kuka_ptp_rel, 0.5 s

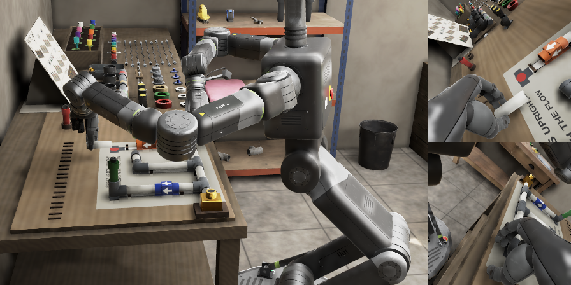R joints 96 17 -92 114 103 -53 -23, 286 90 897, 0 0 -100, -42 91 0, 42, tips 15 18 124, 24 75 125, 6 76 126, -10 40 66, -21 39 60. L joints 79 58 -60 80 104 -77 -47, 545 324 923, 1 2 -100, -43 90 1, 15, tips 15 -31 124, 23 -62 125, 6 -61 125, -10 -43 57, -22 -42 52. Torso joints 228. Base. Camera -215 1700 1571, 26 -89 -38, -96 -29 2

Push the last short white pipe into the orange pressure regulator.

R: PTP_REL {A1 0.03, A2 -0.11, A3 0.01, A4 -0.10, A5 0.03, A6 -0.03, A7 0.02}
L: PTP_REL {A1 -2.88, A2 -1.80, A3 -1.29, A4 14.57, A5 -7.18, A6 6.72, A7 15.06}
L: GRIP(0.9)
L: SET_thumb({thumb_x -0.1, thumb_y 2.1, thumb_z 1.0})
L: SET_index({index_x 0.1, index_y -1.2, index_z 0.3})
L: SET_middle({middle_x -0.3, middle_y -1.3, middle_z 0.5})
L: SET_ring({ring_x -0.9, ring_y 0.0, ring_z -1.0})
